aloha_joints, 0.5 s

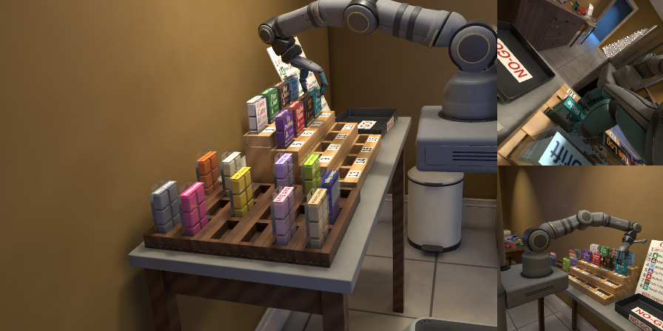R joints 6 64 -31 44 12 111 153, 477 -185 954, -1 0 -100, -100 3 1, 22, tips 13 22 105, 18 57 105, 4 57 105. Torso joints 572. Base. Camera 128 1277 1259, 35 -88 -32, -94 -33 -10
[0.112, 1.120, -0.544, 0.766, 0.209, 1.934, 2.662, 0.28, 0.013, 0.022, 0.105, 0.018, 0.057, 0.105, 0.004, 0.057, 0.105, 0.572, 0.000, 0.000, 0.000]

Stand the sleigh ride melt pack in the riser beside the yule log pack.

[0.114, 1.102, -0.551, 0.738, 0.199, 1.979, 2.654, 0.40, 0.013, 0.017, 0.105, 0.018, 0.062, 0.105, 0.004, 0.062, 0.106, 0.572, 0.000, 0.000, 0.000]
